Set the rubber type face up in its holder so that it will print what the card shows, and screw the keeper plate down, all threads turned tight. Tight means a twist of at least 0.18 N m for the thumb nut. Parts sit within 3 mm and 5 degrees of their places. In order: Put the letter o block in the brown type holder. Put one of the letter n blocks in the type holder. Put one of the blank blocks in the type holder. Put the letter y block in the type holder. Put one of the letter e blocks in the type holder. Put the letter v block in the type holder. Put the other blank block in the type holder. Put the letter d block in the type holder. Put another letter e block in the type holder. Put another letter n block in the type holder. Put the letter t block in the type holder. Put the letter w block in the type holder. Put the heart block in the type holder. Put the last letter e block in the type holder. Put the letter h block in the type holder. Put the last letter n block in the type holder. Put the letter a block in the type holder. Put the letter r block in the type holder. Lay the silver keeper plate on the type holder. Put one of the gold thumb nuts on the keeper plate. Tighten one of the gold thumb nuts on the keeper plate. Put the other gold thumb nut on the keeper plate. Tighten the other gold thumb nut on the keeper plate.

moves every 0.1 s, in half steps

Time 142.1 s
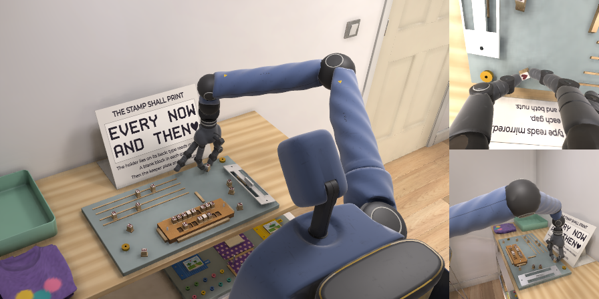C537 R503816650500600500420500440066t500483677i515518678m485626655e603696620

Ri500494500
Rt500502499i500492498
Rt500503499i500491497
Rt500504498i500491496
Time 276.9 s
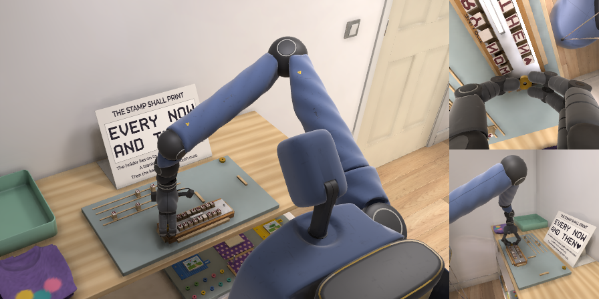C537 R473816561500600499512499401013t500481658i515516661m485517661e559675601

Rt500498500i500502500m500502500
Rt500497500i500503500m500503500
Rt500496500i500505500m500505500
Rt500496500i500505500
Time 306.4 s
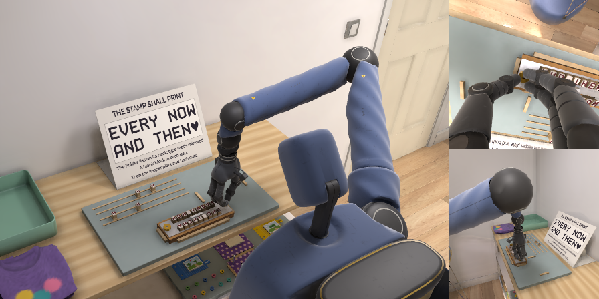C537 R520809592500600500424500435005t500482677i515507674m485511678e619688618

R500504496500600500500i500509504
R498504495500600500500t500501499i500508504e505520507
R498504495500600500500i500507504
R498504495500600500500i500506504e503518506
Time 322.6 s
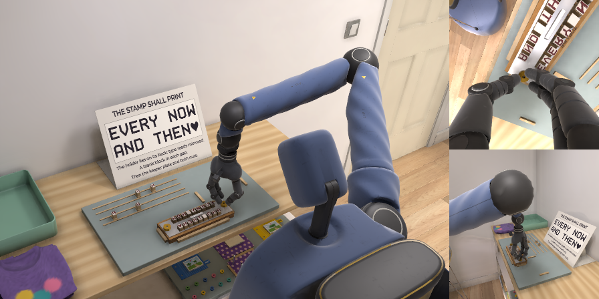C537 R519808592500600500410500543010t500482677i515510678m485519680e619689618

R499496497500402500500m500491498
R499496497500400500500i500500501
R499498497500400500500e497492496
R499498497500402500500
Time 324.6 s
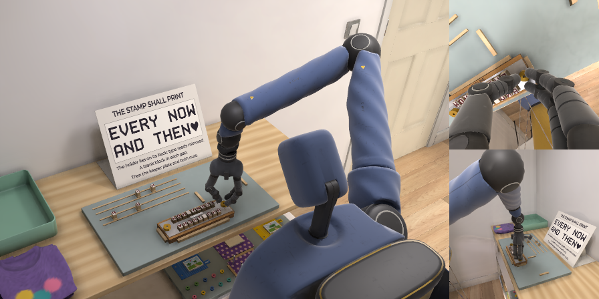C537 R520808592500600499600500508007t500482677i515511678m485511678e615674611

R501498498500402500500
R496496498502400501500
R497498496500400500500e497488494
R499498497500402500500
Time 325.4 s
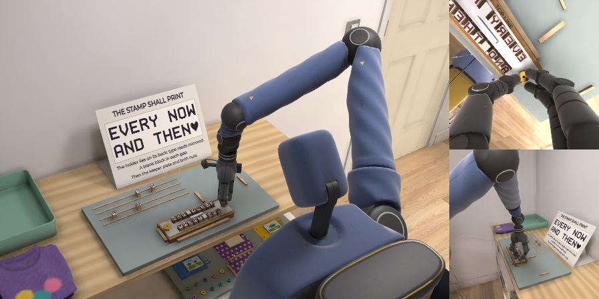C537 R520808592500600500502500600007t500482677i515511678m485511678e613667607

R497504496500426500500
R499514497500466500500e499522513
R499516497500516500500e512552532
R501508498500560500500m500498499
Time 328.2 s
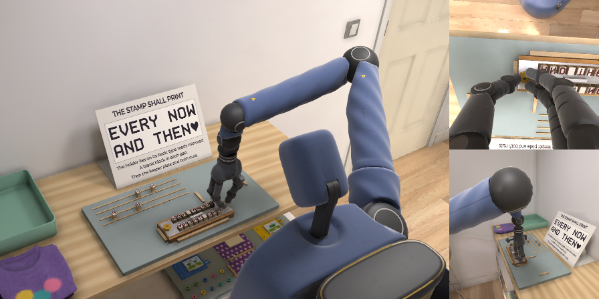C537 R520810592500600500412500453006t500483678i515511679m485511679e618687617

R497506496500602500500e501524507
R497506496500602500500
R499504497500602500500e503518506
R499504497500602500500
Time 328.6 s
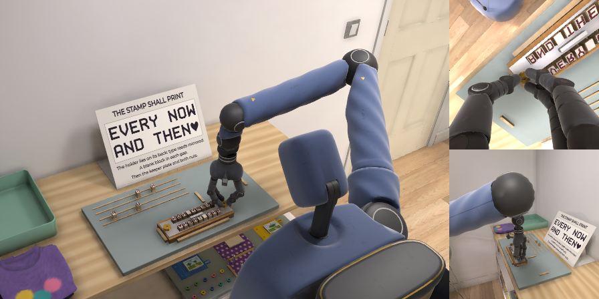C537 R520811592500600500403500524006t500482676i515511679m485511678e619690619

R499504497500602500500
R499504497500594500500t500499500i500500499m500499500e504518505
R499504497501560498500t500499501m500499501
R499502497501524498500i500500499
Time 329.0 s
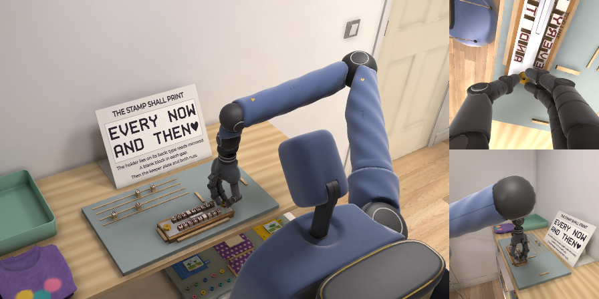C537 R520811592500600500429501570007t500481677i515510677m485511678e619692619

R499502497t500501501m500498501
Rt500502500m500498500
Rt500504500i500501501m500498499
R499494497e505494498
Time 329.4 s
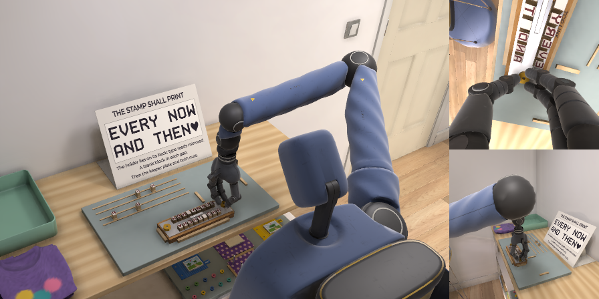C537 R520810592500600499429501571007t500481678i515511678m485511679e619692619

R499484497502496501500e506472489
R499486497502468501500t500501498i500499500m500500499e502460485
R498492495500436500500i500499500m500501500e500470488
R500496496500418500500t500498499e501484494
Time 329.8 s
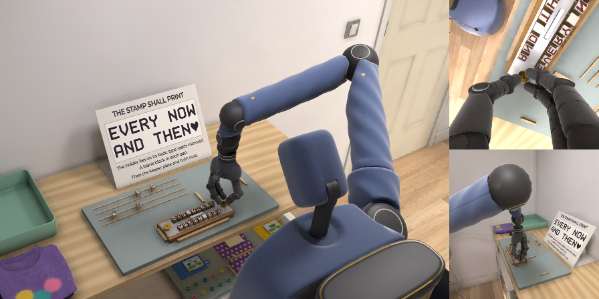C537 R519809592500600500411500546005t500483676i515511678m485510678e618685617

R499498497499410502500t500499500
R501496498500404500500e502492496
R501496498500404500500
R497496496500406500500
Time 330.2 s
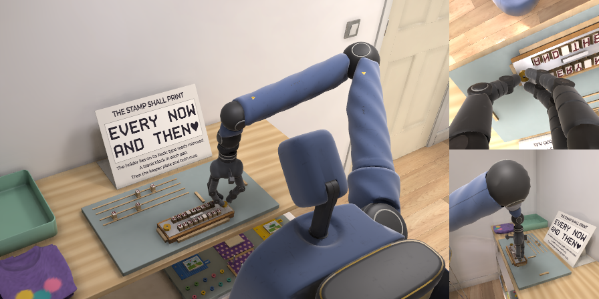C537 R520808592500600500402500478006t500482676i515511678m485510678e618683615

R499498497500408500500
R499498497500404500500
R499498497500402500500
R499498497500402500500e499492497
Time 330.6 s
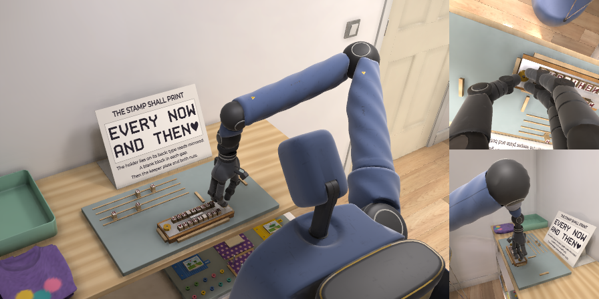C537 R519809592500600500441500419006t500482676i515511678m485510678e618683615

R502498496500402500500
R502498496500400500500e500488496
R499498497500400500500
R498496499500400500500e498488495
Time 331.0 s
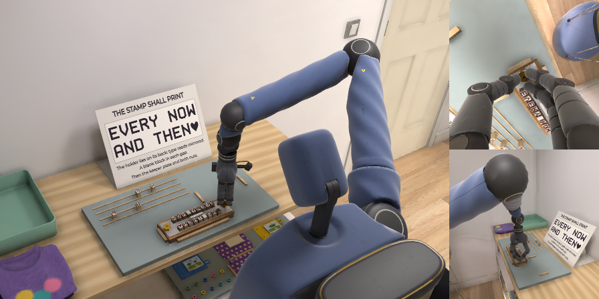C537 R520809592500600500510500400006t500482676i515511678m485510678e617679614

R499498497500402500500
R499496497500400500500e501488494
R499496497499400502500
R499496497499400502500e501486494
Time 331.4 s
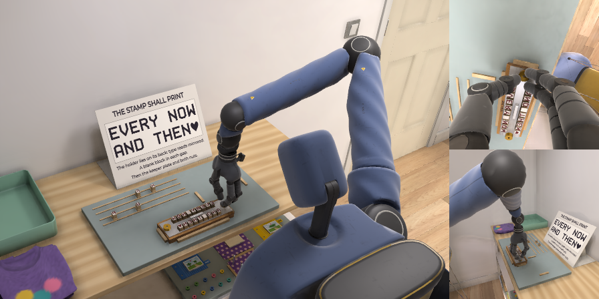C537 R520809592500600500568500427006t500482676i515511678m485510678e616677612

R501498498500402500500
R499498497500400500500e497486494
R499500497500402500500
R499504497502430501500
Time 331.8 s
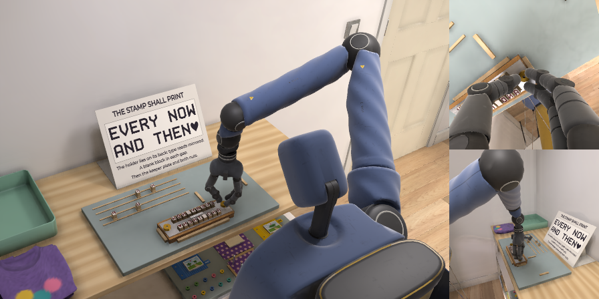C537 R520809592500600500600500497006t500482676i515511678m485510678e615673611

R499514497
R501514498500522500500e500514509
R499514497500568500500m500502501e503520511
R497512496500594500500i500503502m500503502e507526513
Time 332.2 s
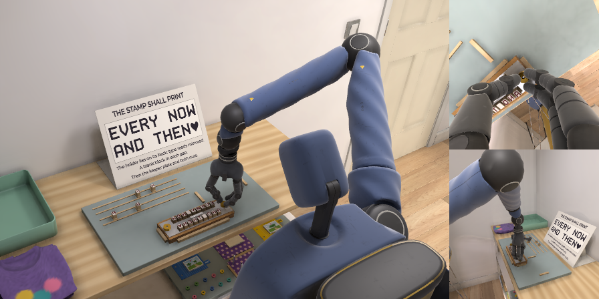C537 R520810592500600500596500473004t500482676i515509677m485509677e615674611

R497512496500602500500i500505503m500504503e506530515
R496512498500602500500e507528516
R497512496500602500500m500503503e507530516
R499512497502602501500i500505504e508528514
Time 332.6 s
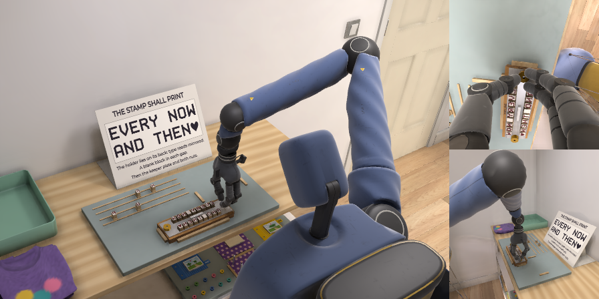C537 R520809592500600499553499415005t500482676i515510677m485509677e616677613

R499512497502602501500e507526513
R499514497502602501500e505526512
R499514497500602500500e505528512
R499514497500602500500i500502500m500501500e505528512
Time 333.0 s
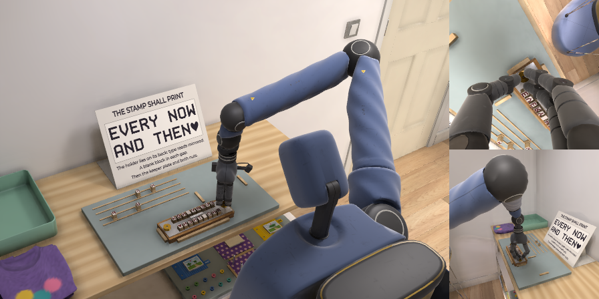C537 R520809591500600499492499400004t500482676i515508678m485509678e617680614

R498514499501602498500i500504500m500503500e502528513
R498514499503602499500i500506501m500505501e502526513
R500512500503602499500i500508503m500507503e505524512
R501510498503602499500i500510504e505524512
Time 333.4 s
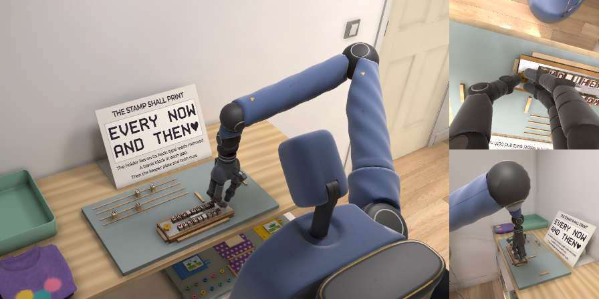C537 R519810592500600500421500439004t500482676i515509676m485509676e617684616

R501510498501598498500i500509504m500506504e502512505
R502510496500596500500i500507504m500504503e502504501
R502510496501598498500e500510504
R502510496499600497500i500499501m500501502e500520509
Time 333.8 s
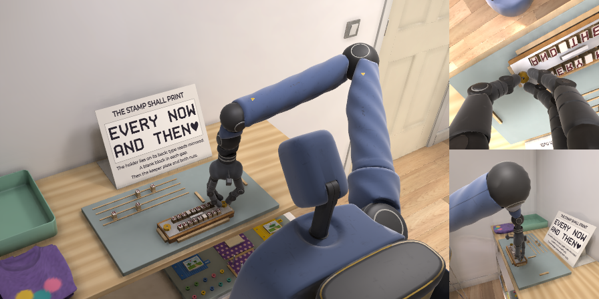C537 R519810592500600500400499504008t500482676i515515680m485510676e617684616

R503510499499600497500i500496499m500501503e503522511
R504510497500602500500i500496498m500500502e506524510
R505510498500598500500e509524509
R505506498499566497500m500500502
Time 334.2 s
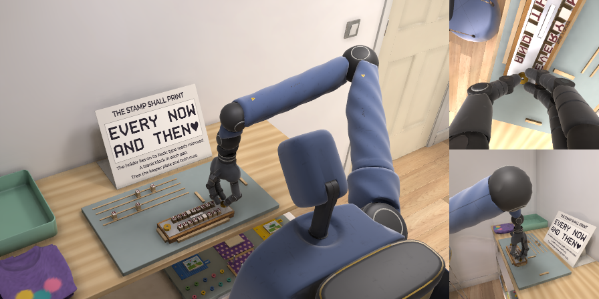C537 R519810592499600501426499567006t500482676i515511678m485510677e618687617

R505500498
R504488497
R504476497m500501502
R500476496500502500500m500501500
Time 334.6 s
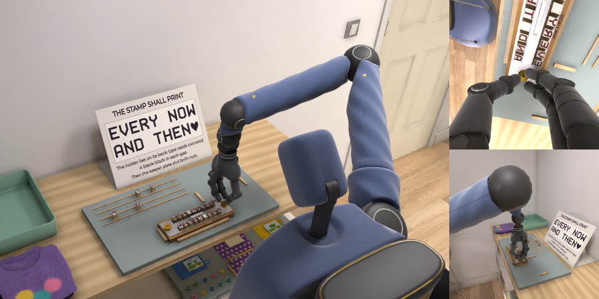C537 R520807592500600500429500570006t500482676i515511678m485510679e619686617

R500488496500502500500
hold
Rm500500499
R499498497500496500500t500488500i500515500m500515499
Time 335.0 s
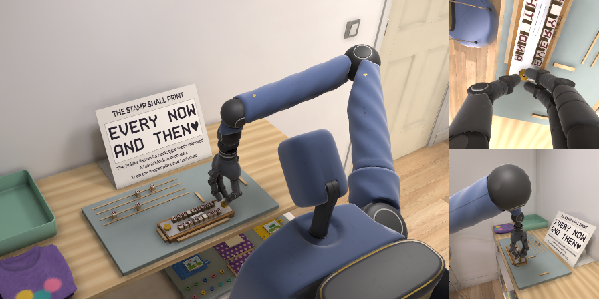C537 R520806592500600500430500571006t500482676i515511678m485510679e619686617

R499498497500464500500t500481493i500524483m500525482e501496498
R499498497500426500500t500485485i500521482m500522482
R497498496500404500500t500492484i500512486m500513486e500490496
R497498496500400500500t500501490i500498496m500498496
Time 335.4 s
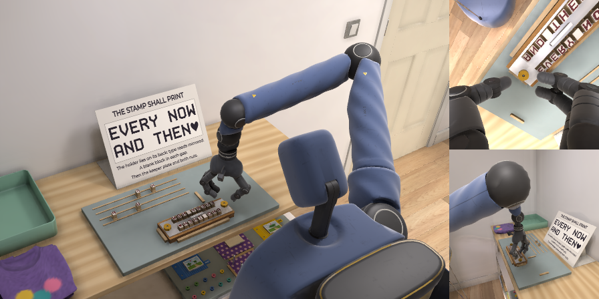C537 R519806592500600500403500524044t500466661i515532660m485533660e619684616

R499496497500402500500i500494499m500494499e500488496
R502498496500402500500t500503499i500495500m500495500
R500498496500402500500t500506500i500495500m500495500e500490496
R499498497500400500500t500503500i500499500m500499500
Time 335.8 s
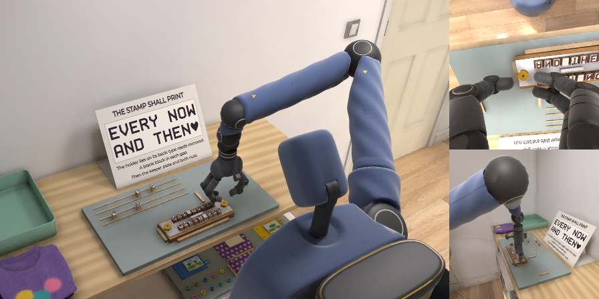C537 R519806592500600500412500453031t500471659i515525660m485526660e618681614

R499496497500402500500t500505498i500498499m500498499e500490496
R501498498500402500500t500504500i500498500m500497500e500488496
R499498497500402500500t500499500i500499500m500499500
R499498497500402500500t500503498i500495498m500495498e498488495
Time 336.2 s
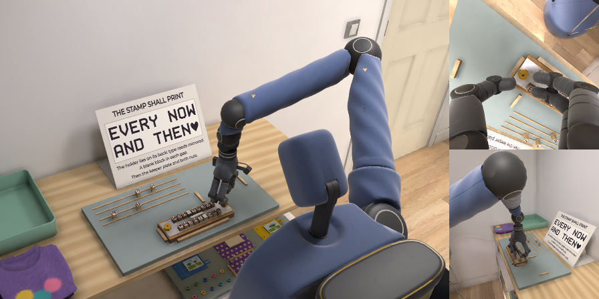C537 R520806592500600500466500406027t500474659i515524660m485524660e618678613

R499498497500402500500t500500499i500499500m500499500
R499496497500400500500t500505498i500497499m500497499e501488494
R499498497500400500500t500500501i500500501m500500501
R501498498500402500500t500503500i500497500m500497500e501488494
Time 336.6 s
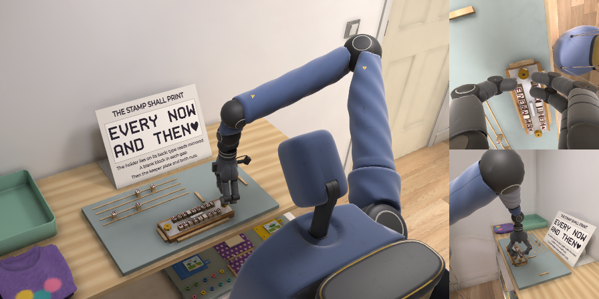C537 R520806592500600500529500404022t500477657i515521659m485521659e616675612

R501496498500402500500t500499502i500502501m500501501
R499496497499402502500e499486493
R499498497499402502500t500499501
R499498497500430500500i500501500
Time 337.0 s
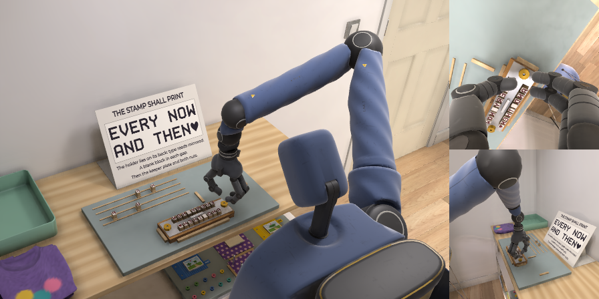C537 R520806592500600499589500454023t500476659i515522660m485522660e616671610

R499498497500470500500m500501500
hold
hold
hold
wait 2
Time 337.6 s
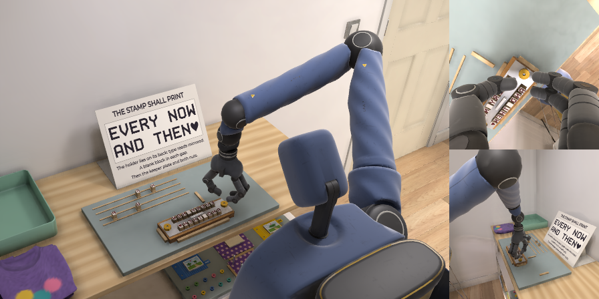C537 R520806592500600499592500460024t500476659i515523660m485523660e616671610

R498520499
R496542503e483526514
R497544501
R498528499
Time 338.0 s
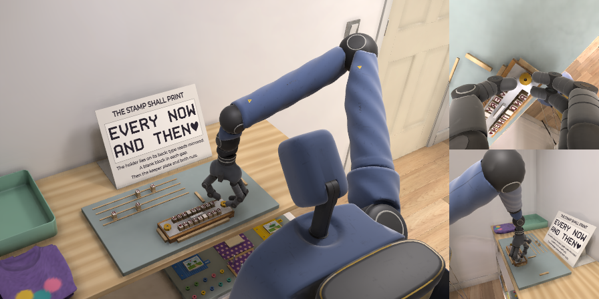C537 R519813592500600499592499460024t500476659i515523660m485523660e613675612

R500516496e502524513
R500510496e506528515
R501504498e508522511
Re504510505
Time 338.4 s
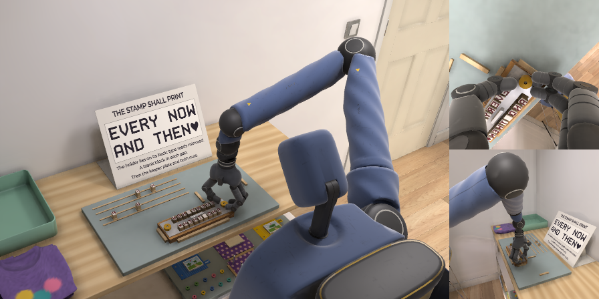C537 R519816592500600499592500460024t500476659i515523660m485523660e613679614

hold
hold
Rt500505500i500495500m500495500
R499498497
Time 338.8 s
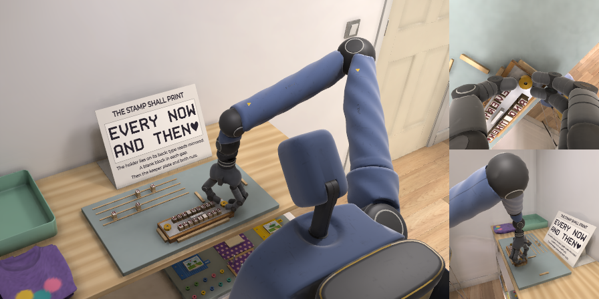C537 R519816592500600499592500460023t500476659i515522660m485522660e613679614

Rt500505500i500495500m500495500
Rt500498500i500495500m500495500
Rt500501498i500498499m500498499
Rt500506496i500495497m500494497
Rt500512494i500492496m500491495
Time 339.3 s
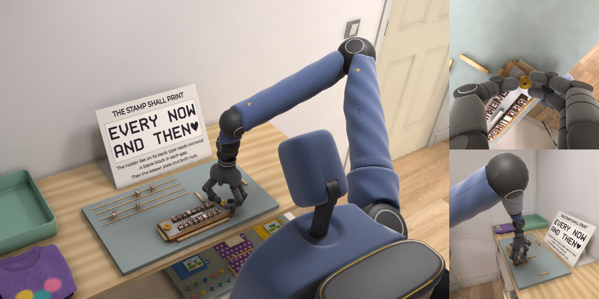C537 R519816592500600499592500460015t500480658i515517660m485518660e613679614

Rt500512494i500491495m500490495
Rt500512494i500490495m500489494
Rt500512494i500489495m500488494
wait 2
R499498497502514501500
R499498497502530501500
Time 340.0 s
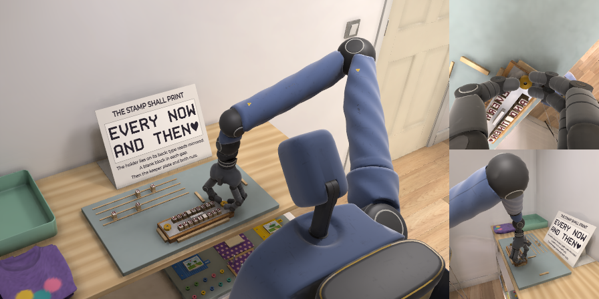C537 R519816592500600500590500457014t500481658i515517660m485518661e613679614

R499498497500538500500
R499498497500538500500
R499498497500538500500
R499498497500536500500
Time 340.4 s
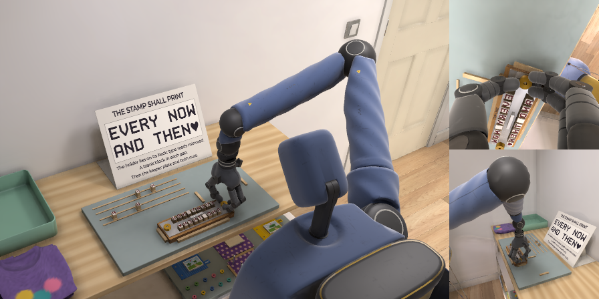C537 R520816592500600500573500432014t500481658i515517660m485518661e614681615

R499498497501524498500
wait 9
Ri500490494m500487493
hold
hold
